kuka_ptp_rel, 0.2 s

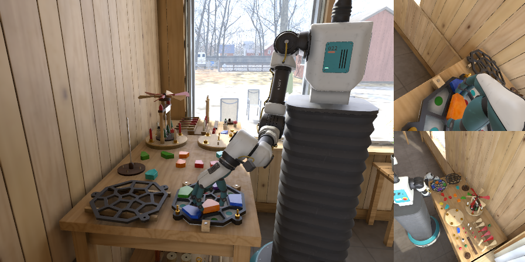R joints 14 4 79 -28 -74 59, 482 -346 39, -3 -1 -100, 55 -83 -1, 53, tips 14 11 125, 24 77 126, 6 79 126, -10 43 56, -22 42 51. Torso joints 461. Base. Camera 1131 -130 489, -89 -36 -29, -37 93 0

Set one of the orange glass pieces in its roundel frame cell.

GRIP(54.1)
SET_thumb({thumb_x -1.1, thumb_y -13.3, thumb_z 1.0})
SET_index({index_x 0.9, index_y 7.0, index_z 1.0})
SET_middle({middle_x 0.0, middle_y 8.0, middle_z 1.0})
